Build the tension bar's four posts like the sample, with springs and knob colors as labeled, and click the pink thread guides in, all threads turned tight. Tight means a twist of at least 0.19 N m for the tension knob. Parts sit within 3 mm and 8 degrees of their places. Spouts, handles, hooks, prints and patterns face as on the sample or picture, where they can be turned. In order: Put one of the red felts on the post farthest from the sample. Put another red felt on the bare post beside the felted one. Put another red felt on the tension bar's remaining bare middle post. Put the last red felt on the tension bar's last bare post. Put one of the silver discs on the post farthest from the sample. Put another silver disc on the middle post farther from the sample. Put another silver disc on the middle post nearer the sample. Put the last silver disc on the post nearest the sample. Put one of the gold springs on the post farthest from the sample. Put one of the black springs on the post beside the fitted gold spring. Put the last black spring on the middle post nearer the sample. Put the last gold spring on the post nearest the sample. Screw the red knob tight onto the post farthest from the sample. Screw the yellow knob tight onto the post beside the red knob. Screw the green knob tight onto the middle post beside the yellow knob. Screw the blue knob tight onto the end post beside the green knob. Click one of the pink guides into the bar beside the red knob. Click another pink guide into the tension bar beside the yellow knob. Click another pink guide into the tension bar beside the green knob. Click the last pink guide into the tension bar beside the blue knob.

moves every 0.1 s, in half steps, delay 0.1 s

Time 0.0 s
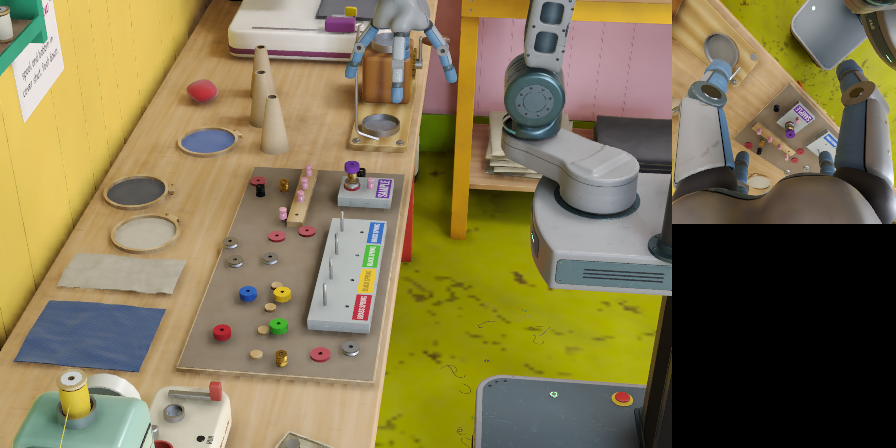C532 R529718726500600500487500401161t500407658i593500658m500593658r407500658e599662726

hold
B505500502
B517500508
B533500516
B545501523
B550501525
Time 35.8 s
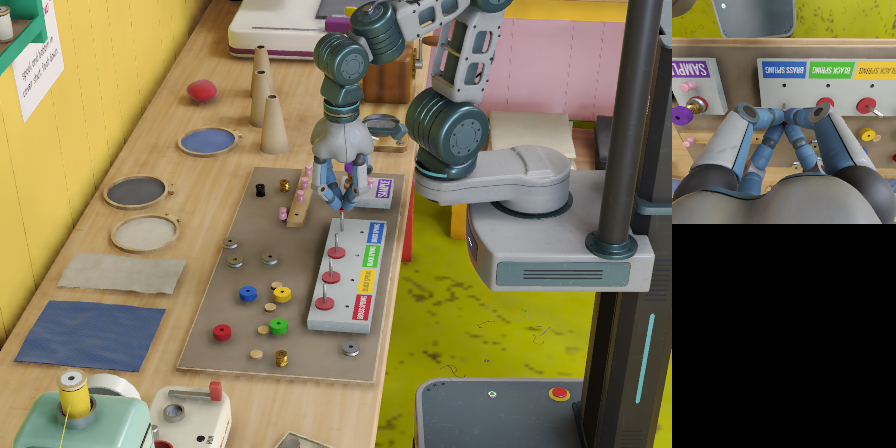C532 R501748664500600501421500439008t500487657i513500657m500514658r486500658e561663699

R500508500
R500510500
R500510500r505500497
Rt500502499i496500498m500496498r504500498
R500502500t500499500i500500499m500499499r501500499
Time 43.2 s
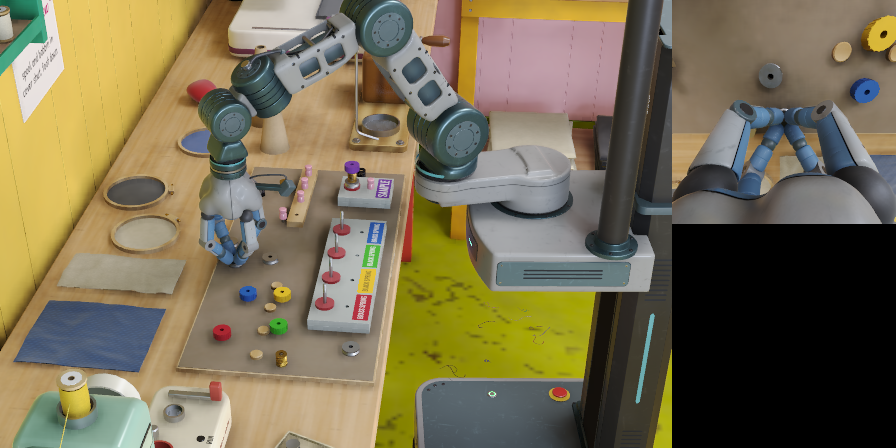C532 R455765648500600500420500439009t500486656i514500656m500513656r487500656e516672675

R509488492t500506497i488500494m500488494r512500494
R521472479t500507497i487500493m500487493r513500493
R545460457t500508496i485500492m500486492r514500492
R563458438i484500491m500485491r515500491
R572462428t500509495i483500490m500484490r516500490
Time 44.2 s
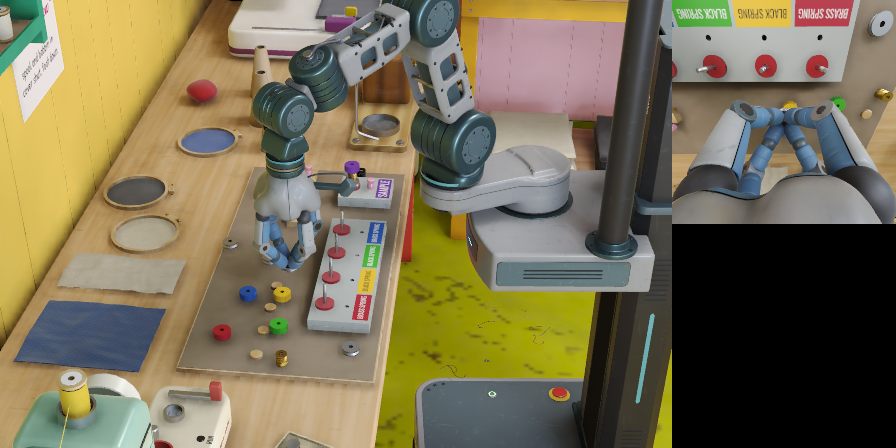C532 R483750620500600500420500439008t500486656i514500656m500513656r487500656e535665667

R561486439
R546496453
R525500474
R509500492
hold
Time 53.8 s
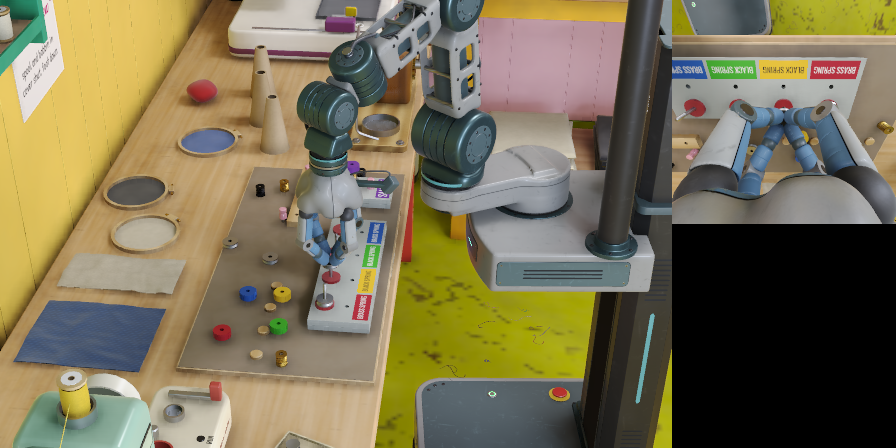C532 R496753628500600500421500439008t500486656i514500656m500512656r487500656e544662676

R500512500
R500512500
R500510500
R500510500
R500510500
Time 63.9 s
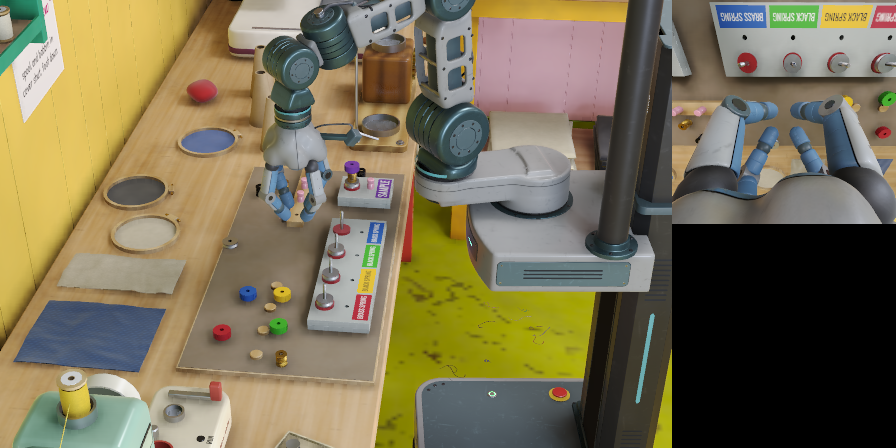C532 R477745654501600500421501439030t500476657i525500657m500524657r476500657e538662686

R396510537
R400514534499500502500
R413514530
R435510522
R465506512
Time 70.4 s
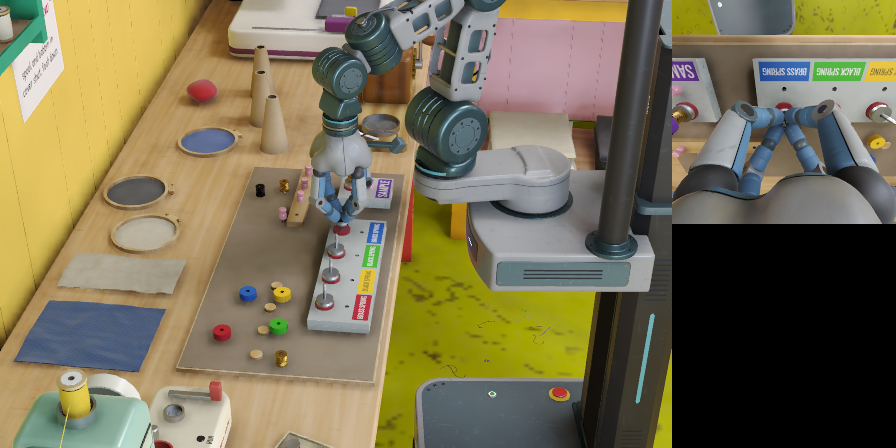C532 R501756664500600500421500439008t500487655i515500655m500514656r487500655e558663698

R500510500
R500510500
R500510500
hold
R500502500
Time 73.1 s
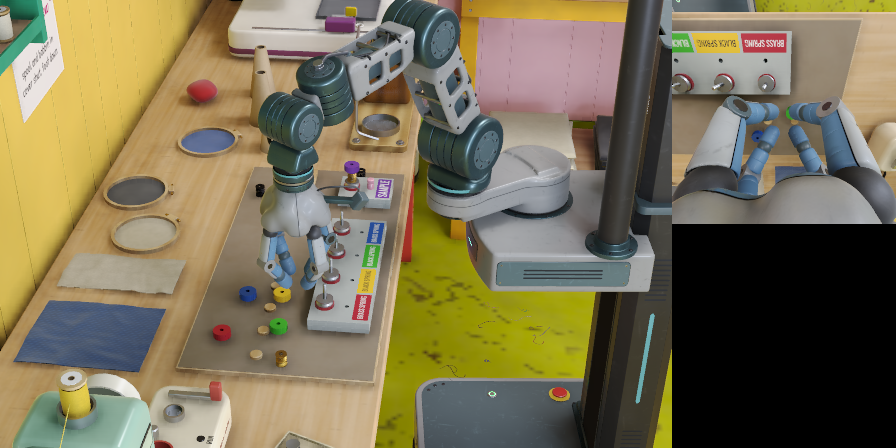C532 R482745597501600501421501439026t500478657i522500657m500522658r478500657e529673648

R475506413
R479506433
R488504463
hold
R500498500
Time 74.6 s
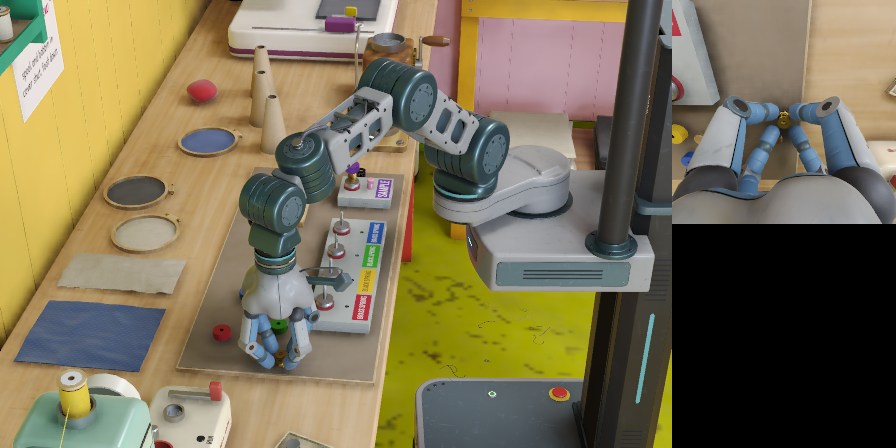C532 R477766580500600500421500439022t500479657i520500658m500520658r480500657e522685634

Rt500504500i495500500m500495500r505500500
Rt500504500i495500500m500495500r505500500
Rt500500501i499500500m500497500r501500500
Rt500503499i494500497m500494497r506500497
Rt500507496i488500493m500489493r512500493
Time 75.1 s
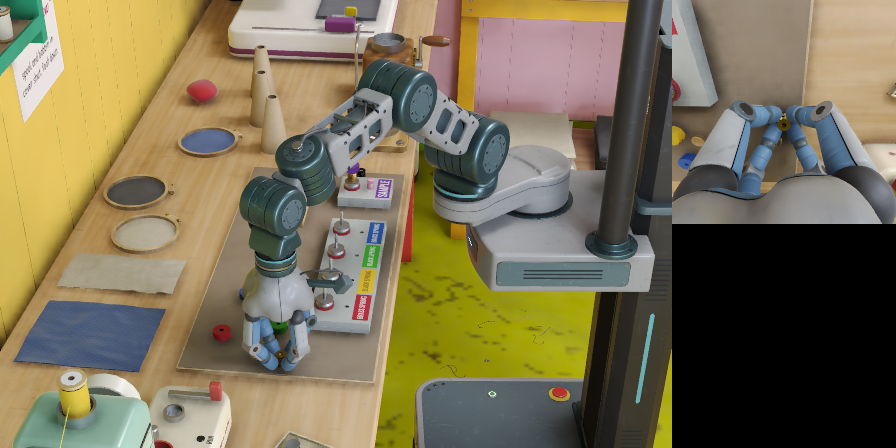C532 R477766580500600500421500438015t500482658i517500658m500516659r483500658e522685634

R503494505t500510494i484500491m500485491r516500491
R507478511
R515464528m500487493r514500492
R527454548t500508496
R536452566
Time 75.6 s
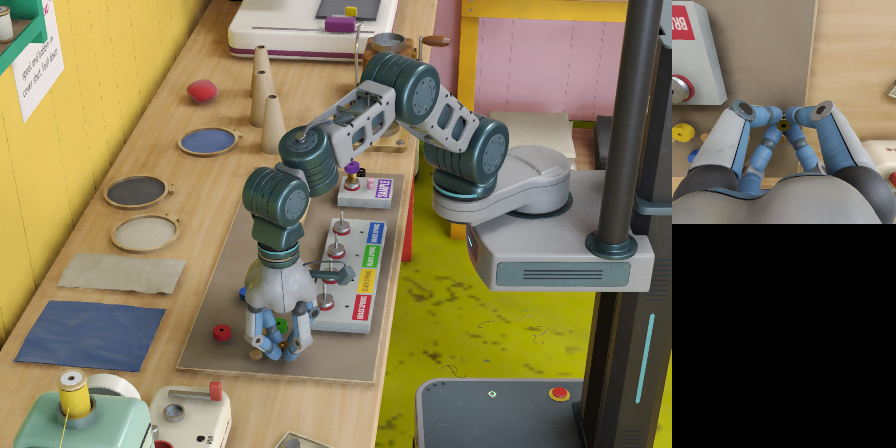C532 R479761584500600500421500439011t500484656i515500657m500514657r485500657e526679640

R542452576
R543458578
R543462578
R539472571501502498500
R530486558
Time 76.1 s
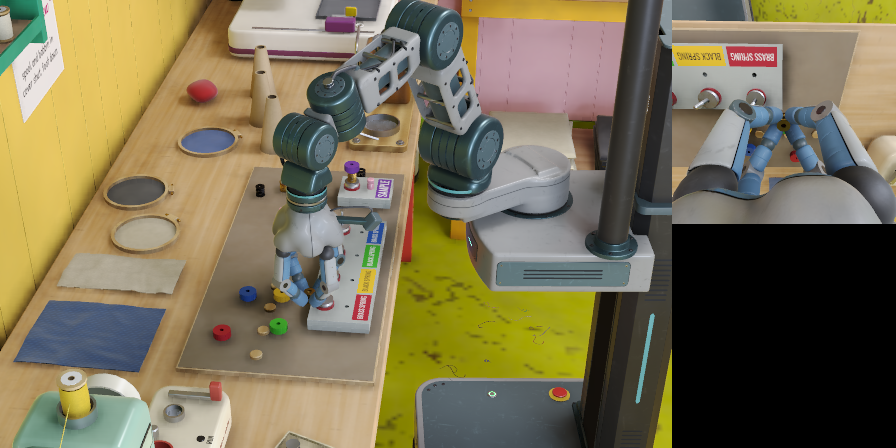C532 R490750603499600499421499439011t500484656i515500657m500514657r485500657e536666659

R520496536
R510500516
hold
hold
R498500499502500501500
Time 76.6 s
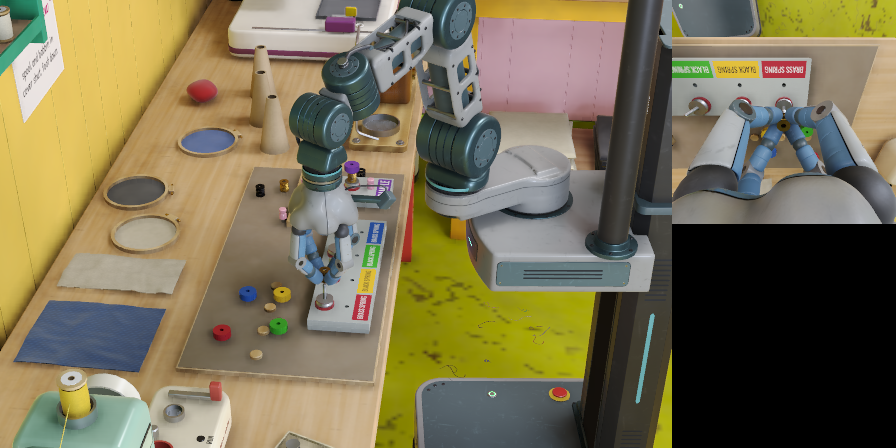C532 R494749610500600499421500439011t500484656i515500657m500514657r485500657e539665663

hold
hold
hold
R500504500
R500508500
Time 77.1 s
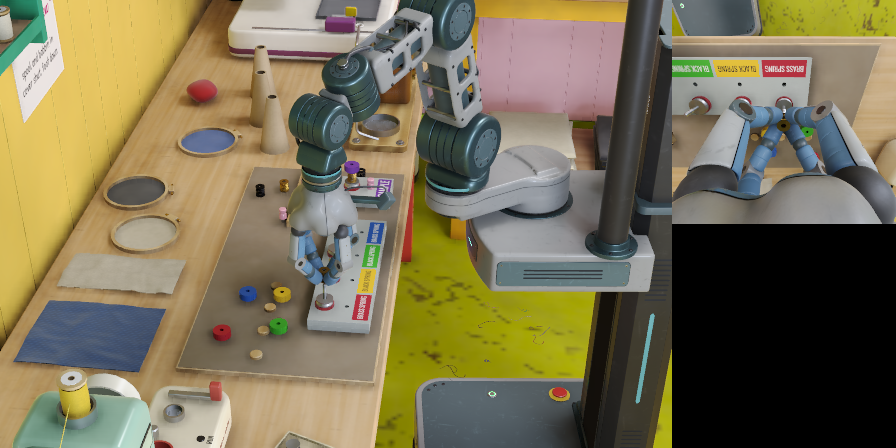C532 R493749610500600500421500439011t500484656i515500657m500514657r485500657e539665663

R500510500
R500510500
R500512500
R500512500
R500510500
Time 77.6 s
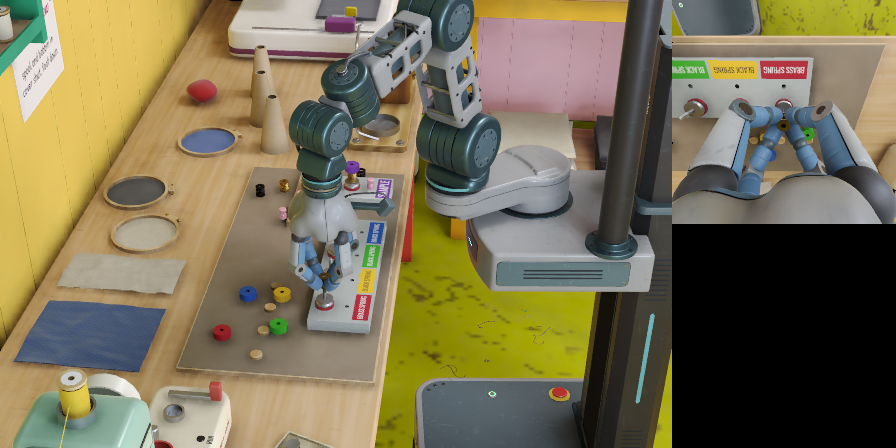C532 R493752610500600500421500439011t500484656i515500657m500514657r485500657e538665662

R500510500
R500510500
R502510501
R502510501
R500512500
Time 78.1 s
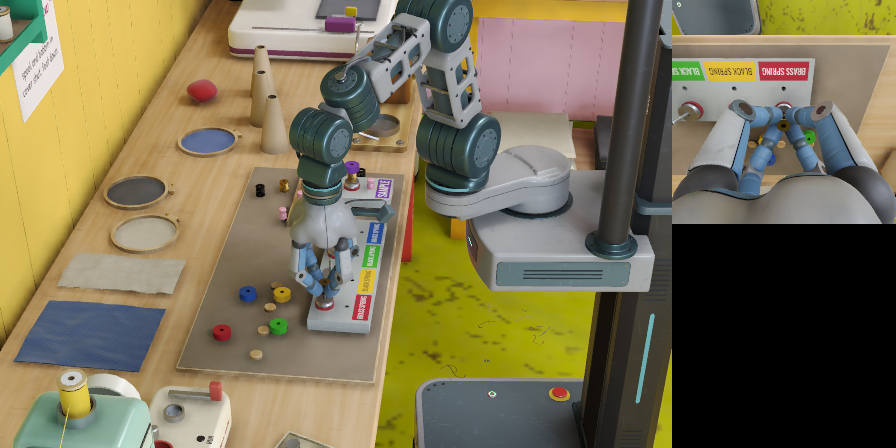C532 R494755610500600500421500439011t500484656i515500657m500514657r485500657e538665661

R500512500
R500510500
Ri486499492r514499493
hold
Ri486499492r514499493
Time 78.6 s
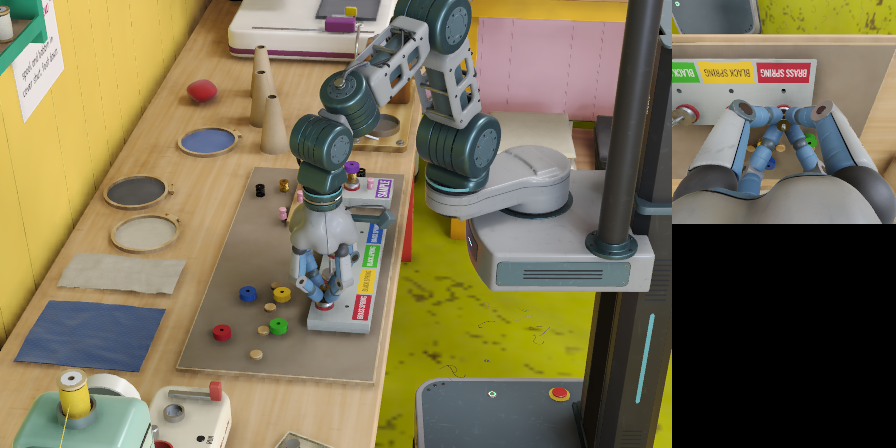C532 R494757610500600500421500439011t500484656i515500657m500514657r485500657e537666661

Ri486499492r514499493
Ri486499492r514499493
Rt500504498i493499497m500494497r507499497
R499500502500502500500t500499500i500500501m500501500r501500500
Rt500498500i502500500m500502500r498500500
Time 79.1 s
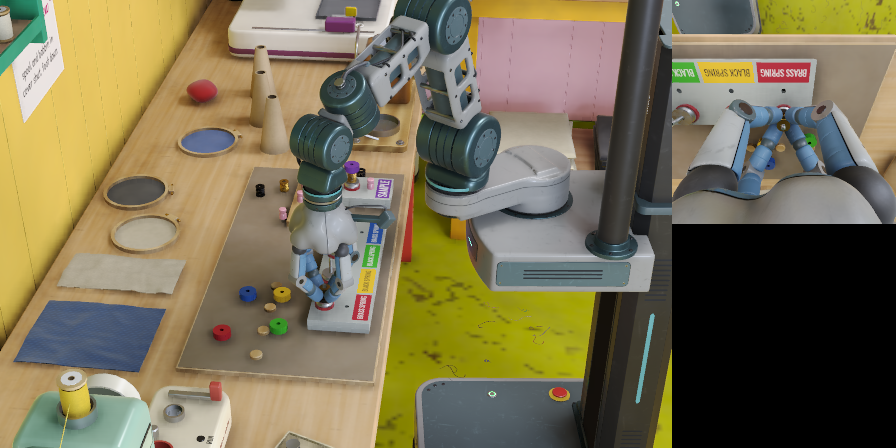C532 R494757610500600500420500440013t500483657i516500657m500515657r484500657e537666661

R500498500500500500500t500496500i504500500m500504500r496500500
R500494500500498500500t500494500i507500499m500508500r492500500
R500488500i507500500r493500500
R499474502i505500500
R499452504t500498501
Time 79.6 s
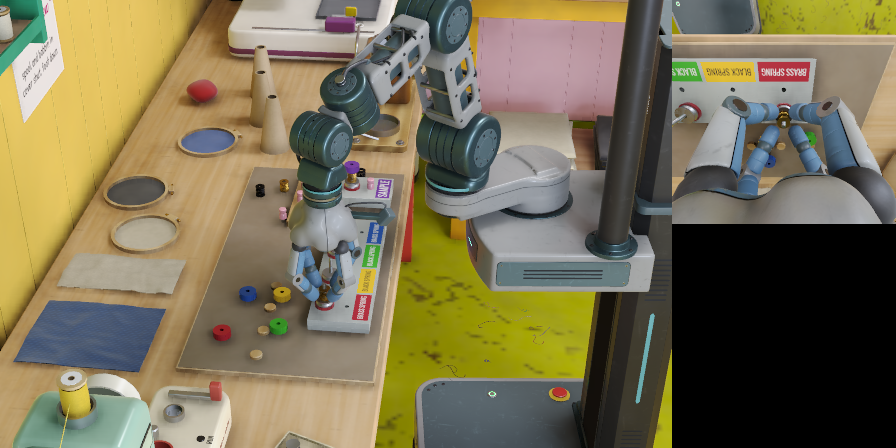C532 R493754610500600500421500439028t500477657i524500657m500523657r476500657e538665662

R492442525t500501500i497500499m500497499r504500499
R482444559500498500500t500504499i491500497m500491497r509500497
R470458589500496500500t500501499i498500499m500498499r502500499
R466472603500494500500t500504498i494500497m500494497r506500497
R466484605501494498500t500499501i503500502m500504502r496500502
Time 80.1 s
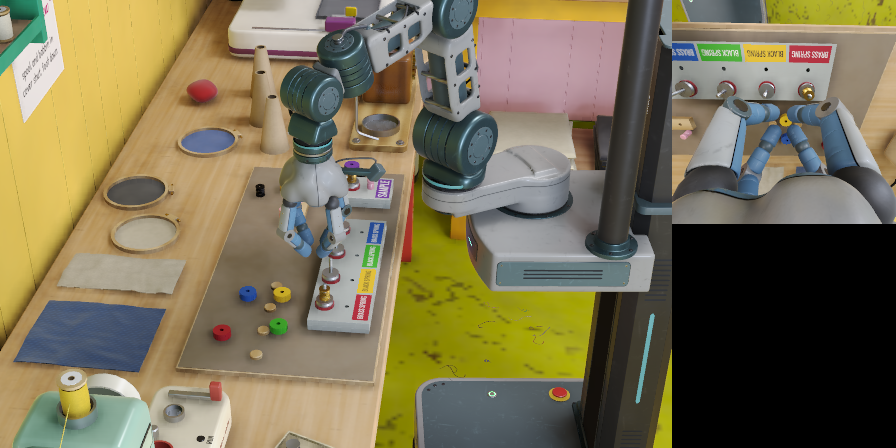C532 R488742626499600500422499437021t500479656i519500655m500519655r481500656e541663674

R468492605501494498500i503500502
R465498606500494500500
R465500606m500502501
R465502606502496501500
R465504606503494499500
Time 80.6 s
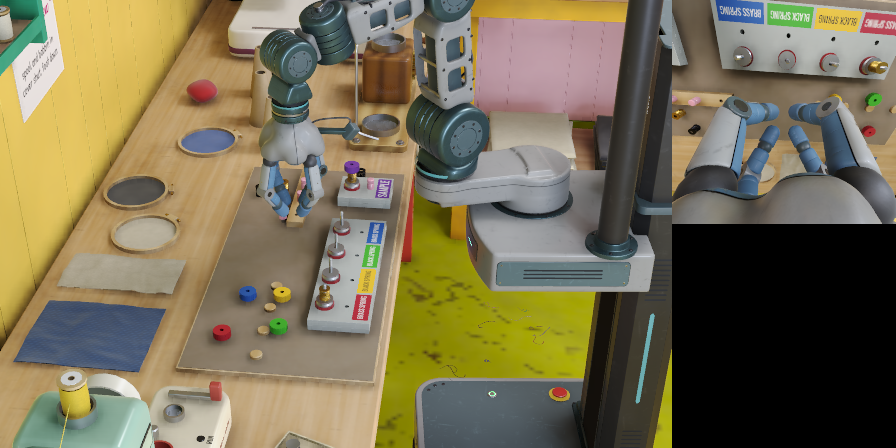C532 R479741654500600499425499434025t500478657i522500657m500522657r478500658e542662688

R467504607503494499500
R467506607500494500500
R466508605500494500500
R466508605500494500500
R466508605502494501500
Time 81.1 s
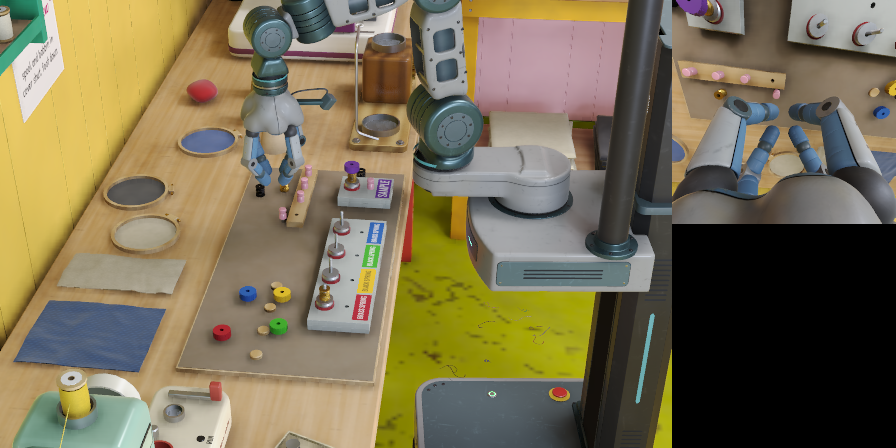C532 R470743682501600499430500429025t500478657i522500657m500522657r478500658e538662699

R465510606501496503500
R469510595502496501500
R474508578500496500500
R485506550
R493502523
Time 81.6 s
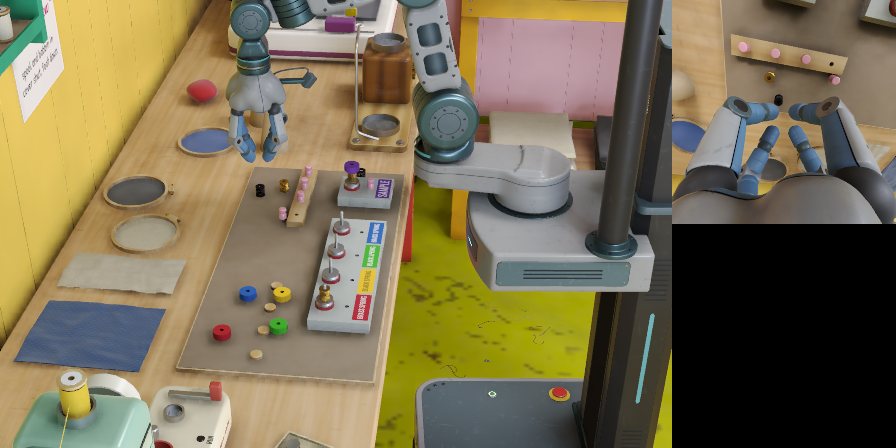C532 R463745705501600499432500426025t500478657i522500657m500522657r478500658e533663707

R499500504
hold
hold
R501532498
R501564498
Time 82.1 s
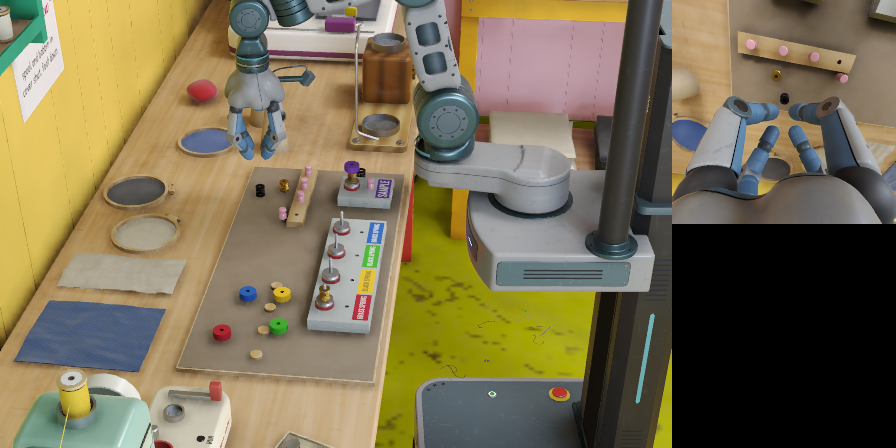C532 R463747705500600500432500427025t500478657i522500657m500522657r478500658e532664707

R501582498
R500580500
R500564500
R500542500t500504500i495500500m500495500r505500500
R500520500501498503500
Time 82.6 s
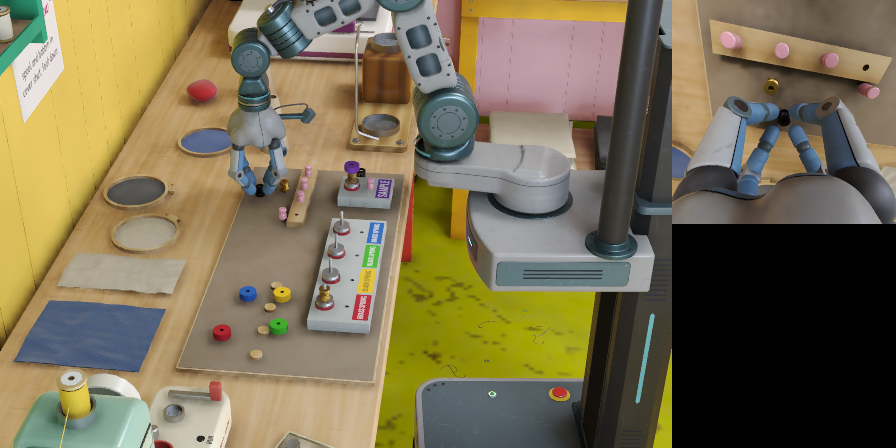C532 R463765705501600500432500427024t500478657i521500657m500522657r478500658e526666707

R500506500t500505500m500495500r505500500
R501500498500498500500t500505500i495500500m500495500r506500500
Rt500505500i495500500m500495500r505500500
Rt500499500i498500500m500495500r501500500
R502500501t500503498i495500497m500495497r506500497
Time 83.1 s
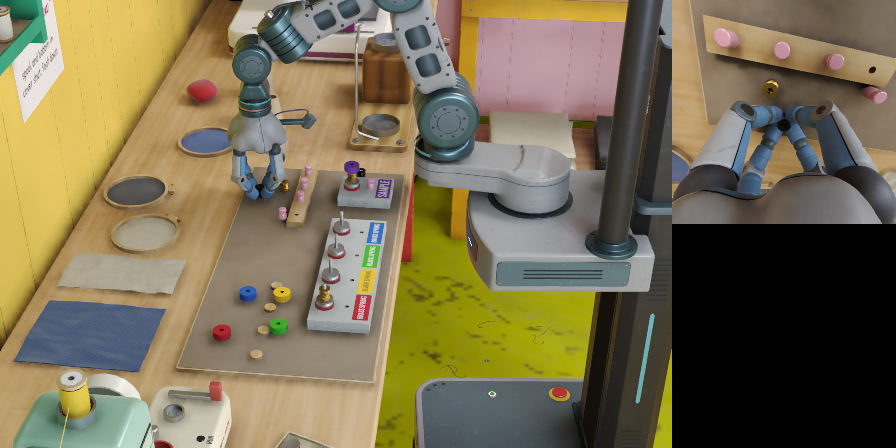C532 R462766705500600500433500426014t500483658i516500658m500516658r484500659e526666706

Rt500507496i489500494m500489494r512500494
R503492497t500511494i485500491m500486491r516500490
R506476487t500510495m500486492r516500491
R515464465
R525462439500502500500r515500492
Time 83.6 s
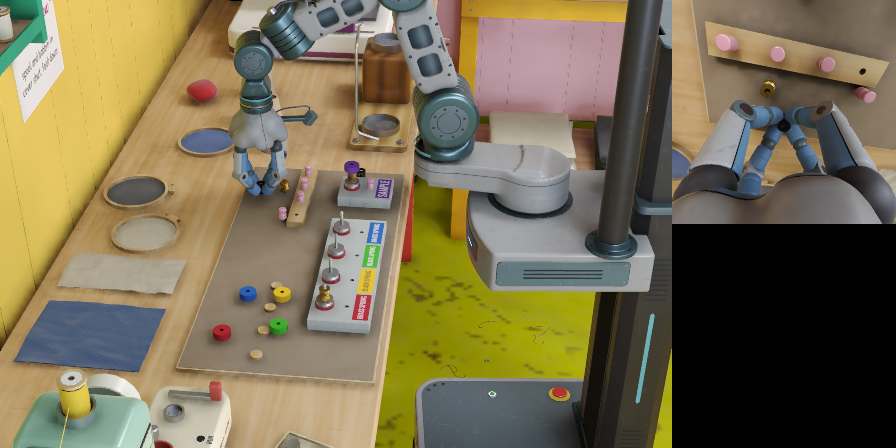C532 R464762702500600500433500426011t500485657i515500657m500515657r485500657e529665705

R534464418500504500500
R538470409500506500500
R542476406501508498500
R542478406501508498500
R540480405498506499500
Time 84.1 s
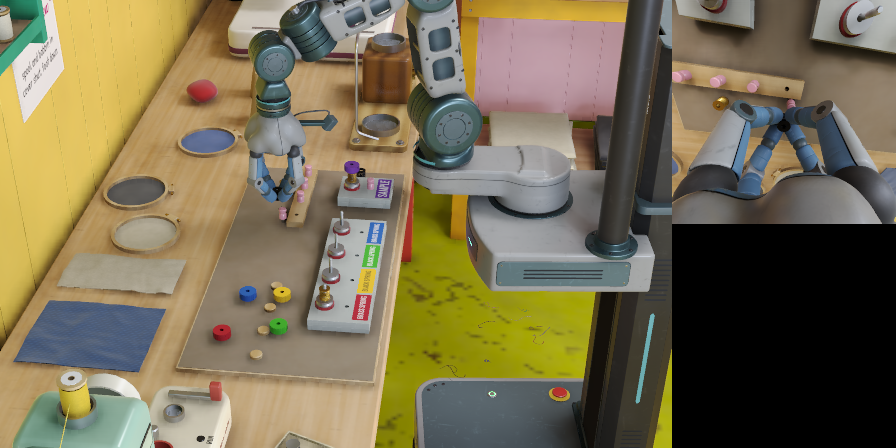C532 R474754678500600501429500430011t500485657i515500657m500515657r485500657e539662696

R542482406498506499500
R542484406500506500500
R542486406500506500500
R542488404499506497500
R540488404499508497500
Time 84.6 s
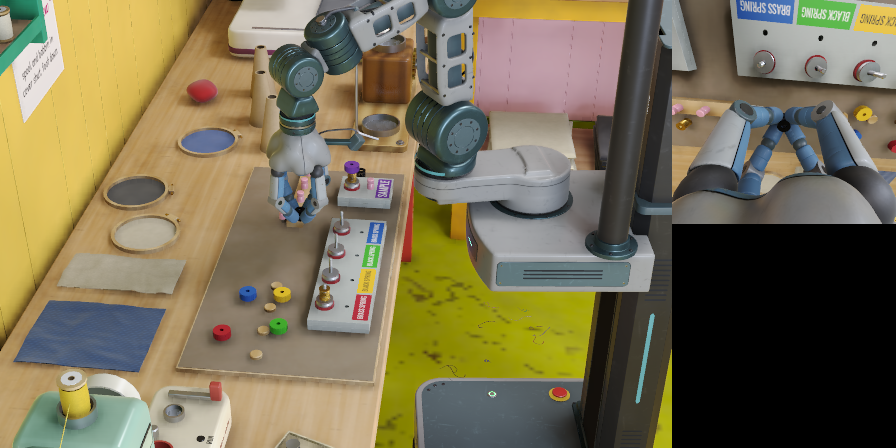C532 R485750653500600500425500434011t500485657i515500657m500515657r485500657e544662688

R540490405500508500500
R542492406500506500500
R537496415498506499500
R529502434
R519506460498504499500
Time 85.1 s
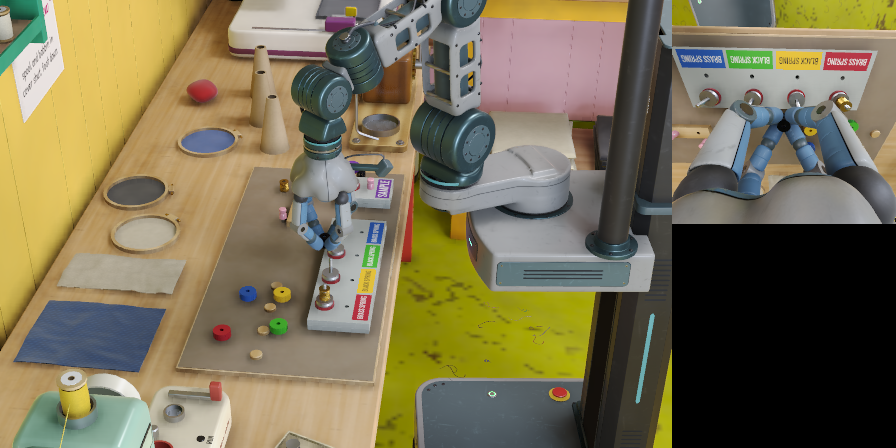C532 R495749630500600500421500438011t500485657i515500657m500515657r485500657e545662678

R508502481
hold
hold
hold
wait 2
R500504500
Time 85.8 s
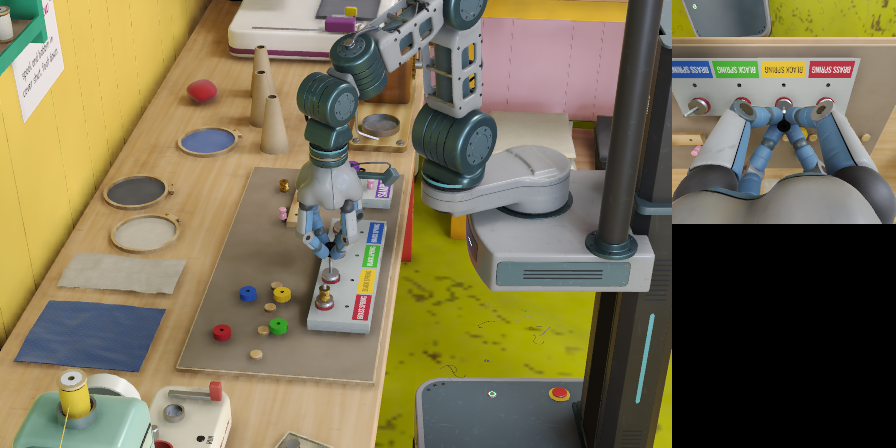C532 R496749628500600500420500439011t500485657i515500657m500515657r485500657e545662676

R500510500
R499512502
R499510502
R500510500
R500512500
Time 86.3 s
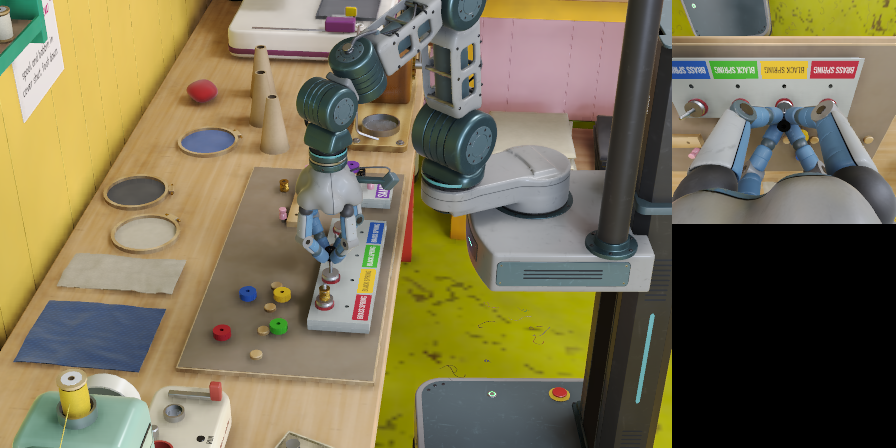C532 R496752628500600500421500439011t500485657i515500657m500515657r485500657e544662676

R500512500
R500510500
R500510500
R500510500
R500510500
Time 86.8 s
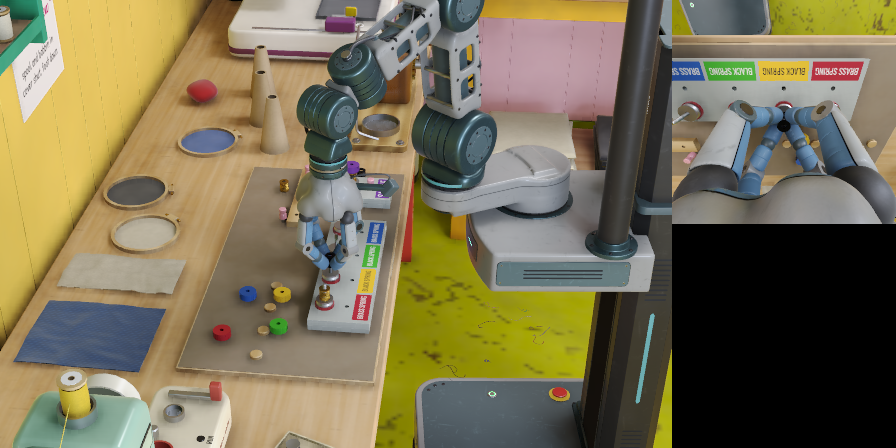C532 R496755628500600500421500439011t500485657i515500657m500515657r485500657e543662675

R500510500
R500512500
R500510500
R500506500
hold
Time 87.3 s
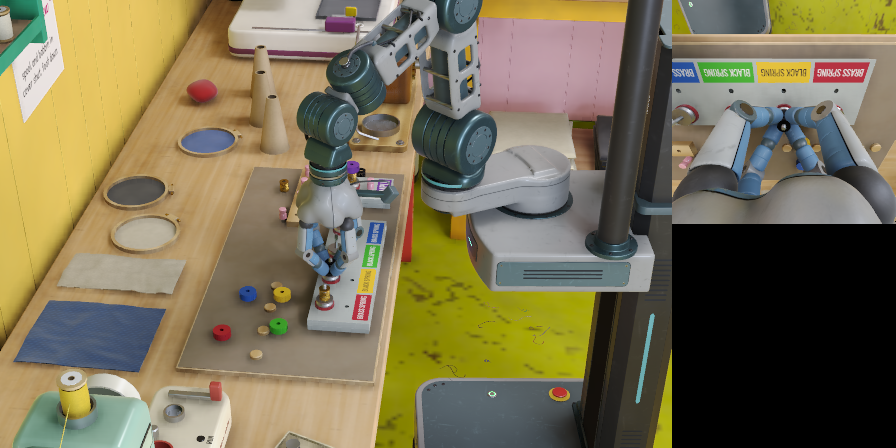C532 R496757628500600500421500439011t500485657i515500657m500515657r485500657e543662674

hold
Rt500508496i486499493m500486492r515499492
hold
Rt500504498i493499496m500493496r508499496
R499500502500502500500t500501500i500500499m500500501r499500500
Rt500498500i502500500m500502500r498500500
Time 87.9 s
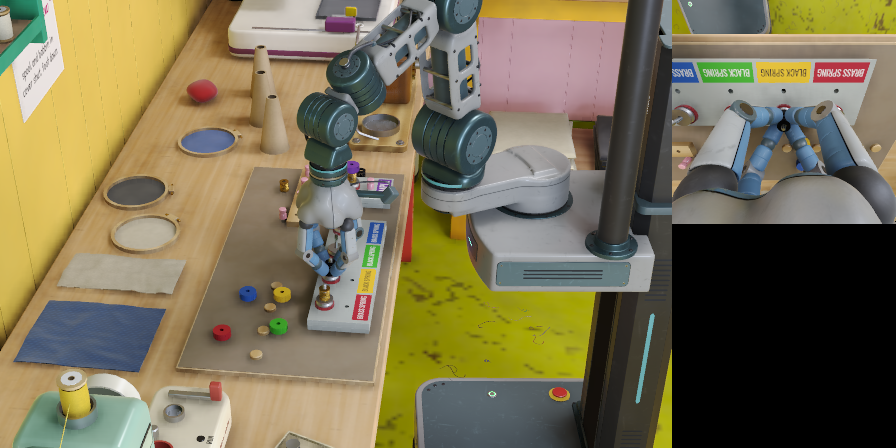C532 R496757628500600500420500439012t500484657i516500657m500515657r485500657e543662674

R500498500500500500500t500496500i504500500m500504500r496500500
R500494500500498500500t500492500i507500500m500508499r492500500
R500488500t500493500i507500500
R501474503t500496500m500505500r495500500
R501454509
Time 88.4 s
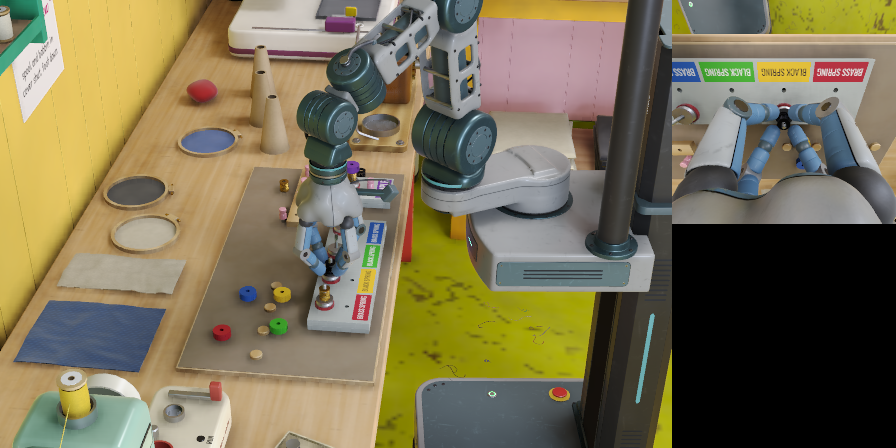C532 R496756628500600500421500439028t500476657i523500657m500523657r477500658e544662675

R506448533t500501500i497500500m500497500r504500499
R511456572502500501500t500505498i492500497m500492497r510500496
R517472601t500501500i498500499m500498499r503500499
R520484613t500504499i494500498m500494498r506500498
R520492613t500499501i501500501m500501501r499500501
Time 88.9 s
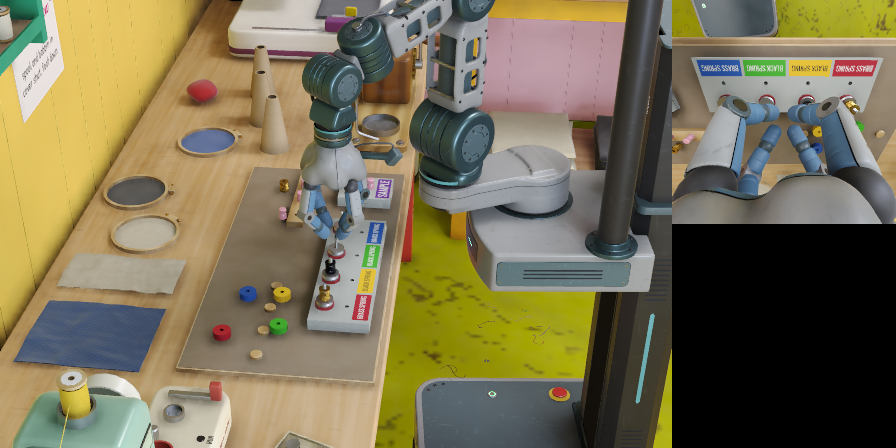C532 R499745644499600500421499439022t500479656i520500655m500519656r482500655e554662691

R518494612t500503499i495500498m500495498r505500498
R518496612t500498501i504500502m500505502r495500502
R519498615
R519500615
R518502612t500499501
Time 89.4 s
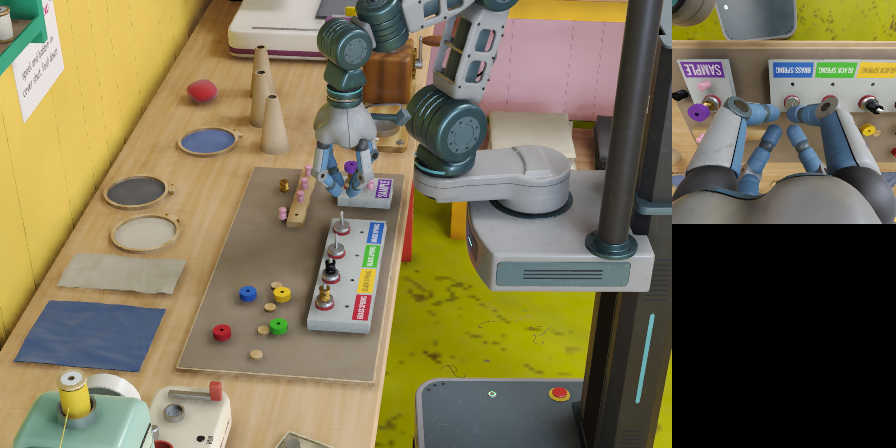C532 R503744674499600500421499439024t500478657i521500657m500521657r480500657e569666707

R518502612
R518502612
R518502612
R518504612
R516504603
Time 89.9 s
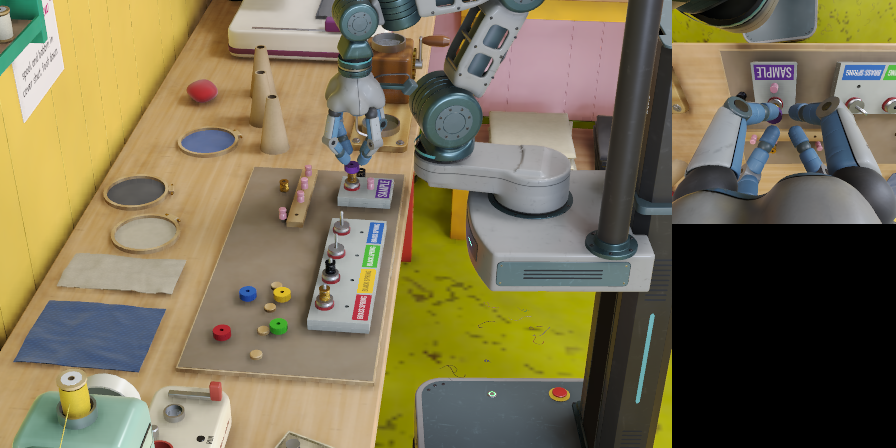C532 R508744704500600500421499439026t500478658i522500657m500522657r478500657e580669713

R514504584
R508502555
hold
R499500504
hold
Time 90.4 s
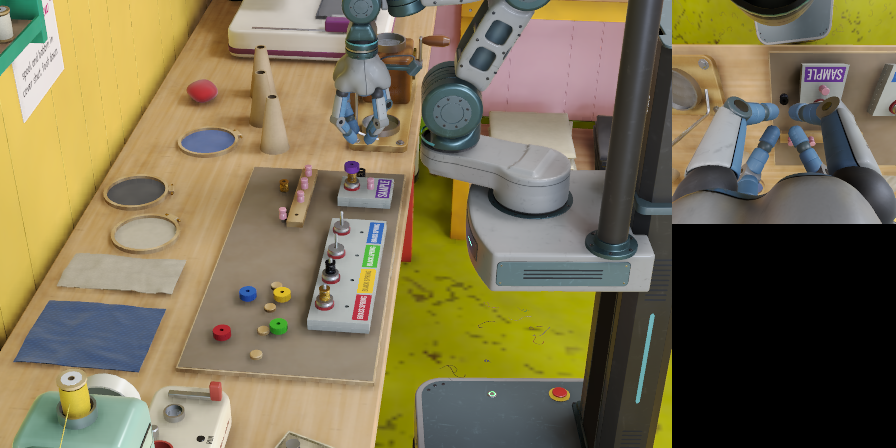C532 R511745719500600500421500439026t500478658i522500657m500522657r478500657e582669715

R500500500
R500504500
R500530500
R500556500e486492510
R499564502e479484542
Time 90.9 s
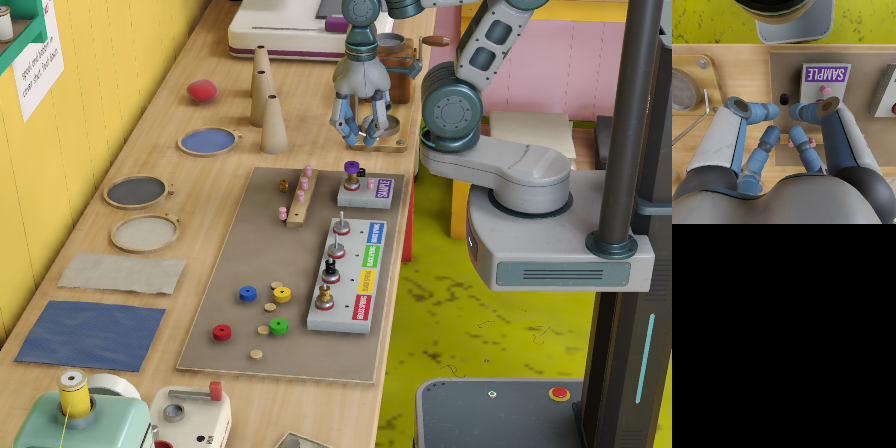C532 R511749719500600500421500439026t500478658i522500657m500522657r478500657e580668715

R499560502e472476571
R502554501e467476567
R503544499e471484541
R501532498t500505500i496500500m500496500r504500500e478490523
R500516500499498502500e490496514
